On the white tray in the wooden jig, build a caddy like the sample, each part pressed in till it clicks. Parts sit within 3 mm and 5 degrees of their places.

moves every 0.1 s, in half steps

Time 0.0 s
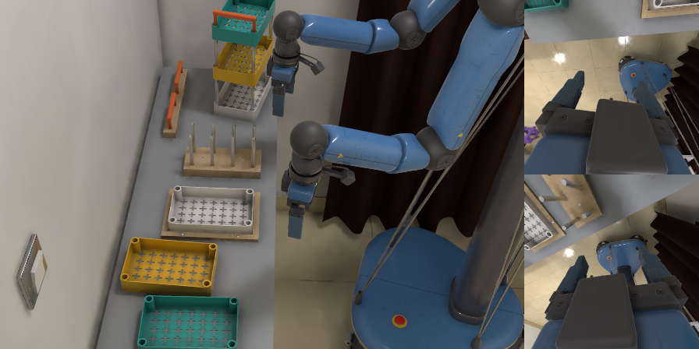C544 R521766596500600500528500596094e598719614 L529766492500600500528500596094e601732517

hold
R519502509
R550504521
R576508532
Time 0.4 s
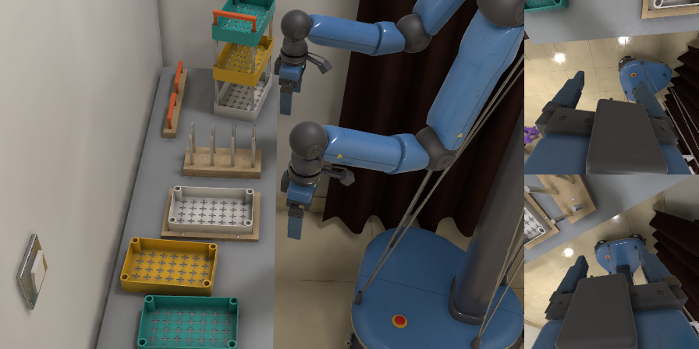C544 R528766599500600500528500596094e603722616 L529766492500600500528500596094e601732517

R593510539
R600512543
R600512541
R598512542
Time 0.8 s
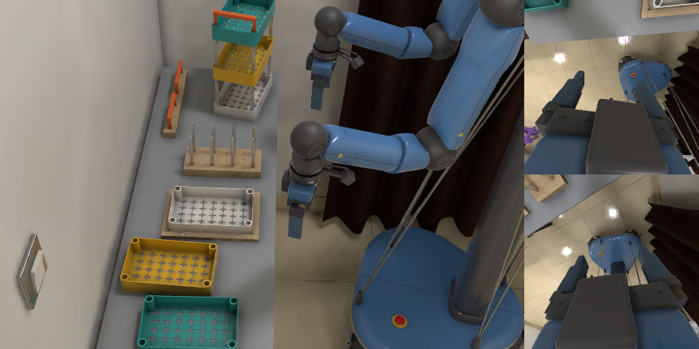C544 R547769607499600500528500596094e623730621 L529766493500600500528500596094e601732517

R598514542
R597514540
R600512541
R600512541
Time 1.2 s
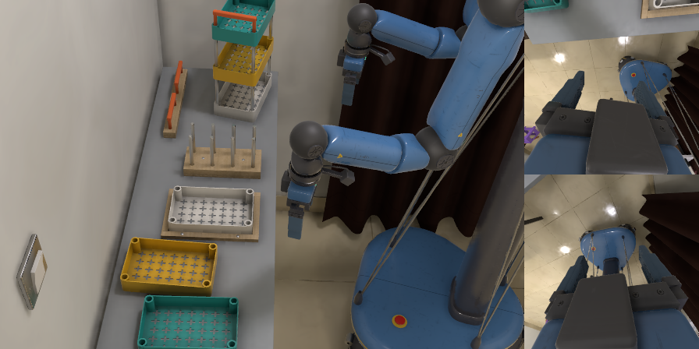C544 R571772618500600500528500596094e645734626 L529766492500600500528500596094e601732517

R598512542
R598512542
R598512542
R598512542
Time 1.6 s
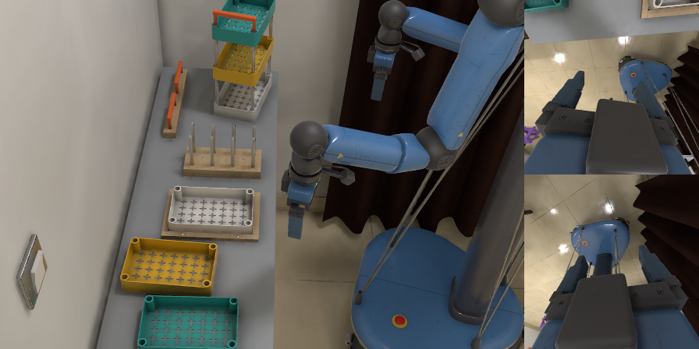C544 R593774627500600500528501596094e668731626 L529766492500600500528500596094e601732517

R597512540
R585510535
R567508528
R541504517
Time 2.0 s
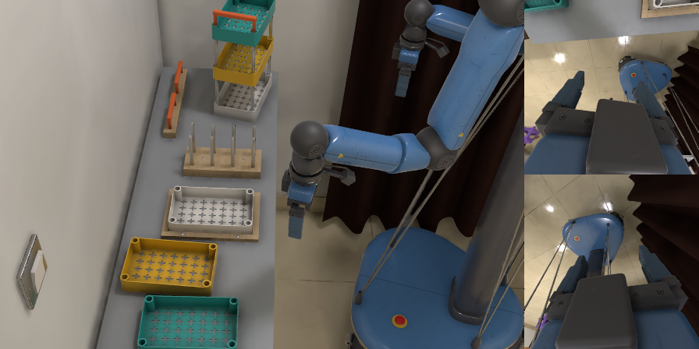C544 R610776635500600499528501596094e686724617 L529766492500600500528500596094e601732517

hold
R501500502
hold
hold
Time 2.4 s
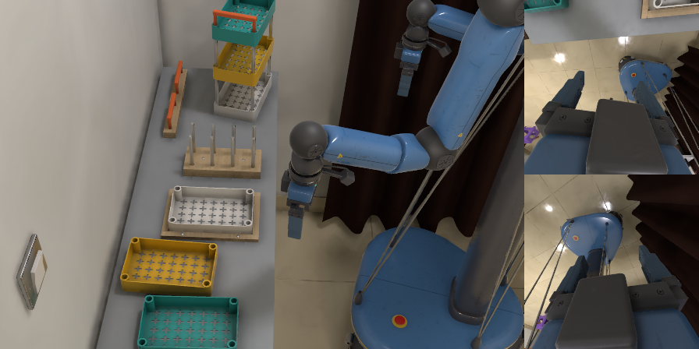C544 R610776635500600500528500596094e688723616 L529766492500600500528500596094e601732517

B502500502
R502500499 B506500506
B512500511
B518500517
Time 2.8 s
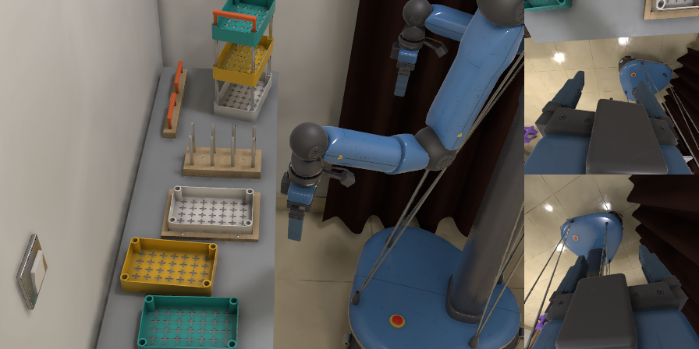C544 R606776635500600500525500597094e685723617 L528766490500600500525500597094e599732517

B523500522
B528501526
B532501530
B536501534
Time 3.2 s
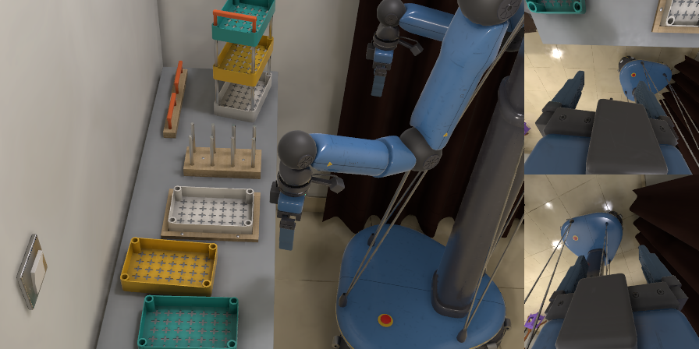C544 R587776634500600500517500599094e669723622 L522766483500600500517500599094e592732516

B538501537
B540501539
B541501540
B542502540
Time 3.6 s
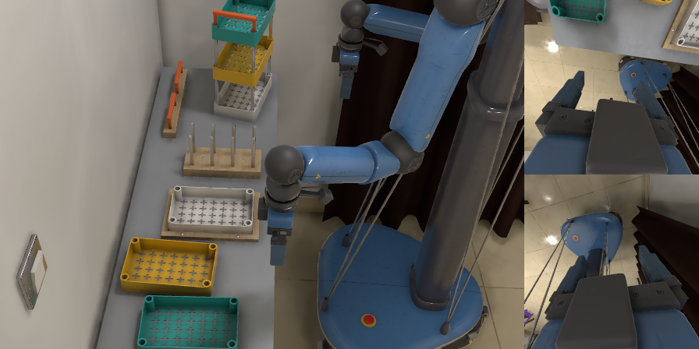C544 R563777630500600500505500600094e646723628 L516766473500600500505500600094e582732513

B541502540
B539501538
B537501536
B535501533
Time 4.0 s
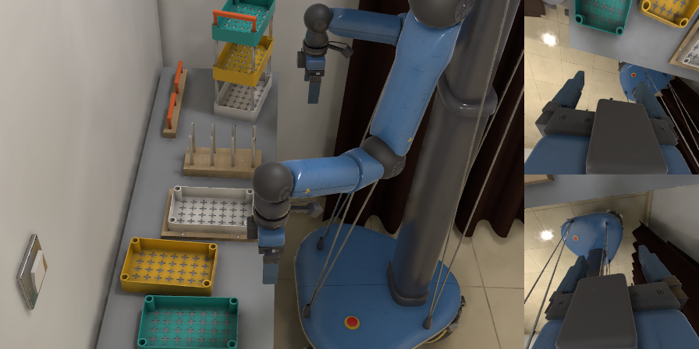C544 R539777623500600500493500600094e621723631 L511766461500600500493500600094e571732509

B531501530
B526500526
B521500521
B516500515
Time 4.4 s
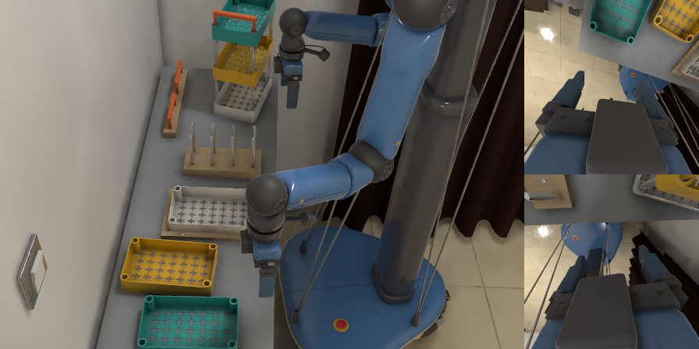C544 R525777617500600500486500599094e605723631 L508766454500600500486500599094e565732506

B511500510
hold
hold
hold
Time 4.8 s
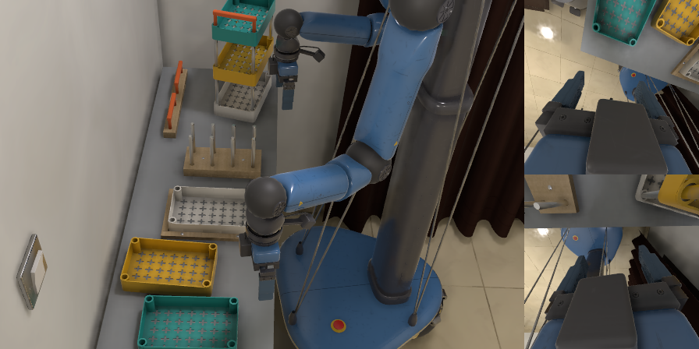C544 R523777616500600500485500599094e601723631 L508766453500600500485500599094e563732505

hold
hold
hold
L486502531501502502460
